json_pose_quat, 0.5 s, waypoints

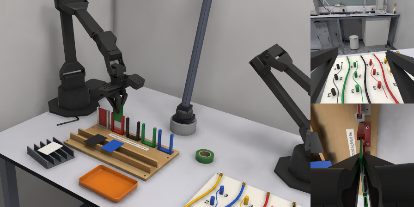R 175 -180 102, 2 14 -99, -99 12 0, 1. L 264 487 197, 96 -27 -10, -28 -96 -8, 66. Camera 1250 485 720, -82 -40 -42, -46 89 5
{"right": {"position": [0.175, -0.180, 0.102], "rotation": [0.051, -0.662, 0.746, 0.045], "gripper": 0.001}, "left": {"position": [0.264, 0.487, 0.197], "rotation": [0.064, 0.731, -0.130, 0.666], "gripper": 0.066}}

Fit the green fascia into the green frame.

{"right": {"position": [0.185, -0.142, 0.161], "rotation": [0.060, -0.659, 0.748, 0.044], "gripper": 0.000}, "left": {"rotation": [0.064, 0.732, -0.129, 0.666]}}
